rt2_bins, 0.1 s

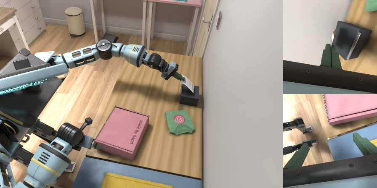R 441 -131 920, 3 38 -92, 99 -13 -2, 110. L 852 406 945, 87 -1 -49, -49 1 -87, 0. Base. Camera 769 -618 1813, -11 69 -71, 98 20 4

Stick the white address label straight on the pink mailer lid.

0 128 128 128 128 128 128 1 125 128 131 128 128 128 247 128 128 128
